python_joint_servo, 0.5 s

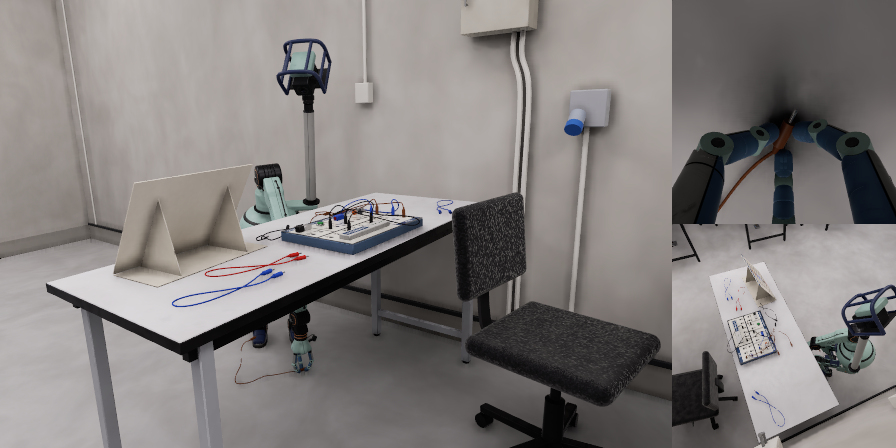R joints -13 115 41 -18 11 17, 336 107 15, 0 0 -100, 97 23 0, 19, tips 0 -14 147, 15 9 147, -19 10 147. Torso joints 24. Base. Camera 2370 63 1174, -97 11 -23, 12 99 -3
arm.servo_j([-0.220, 2.015, 0.709, -0.317, 0.187, 0.291])
arm.gripper.move(0.019)
arm.move_thumb(0.000, -0.014, 0.147)
arm.move_index(0.015, 0.009, 0.147)
arm.move_middle(-0.019, 0.010, 0.147)
torso.move(0.024)
base.move(0.000, 0.000, 0.000)

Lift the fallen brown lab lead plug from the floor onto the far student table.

arm.servo_j([-0.221, 2.018, 0.706, -0.294, 0.189, 0.269])
arm.gripper.move(0.000)
arm.move_thumb(0.000, -0.002, 0.141)
arm.move_index(0.006, 0.001, 0.141)
arm.move_middle(-0.007, 0.002, 0.141)
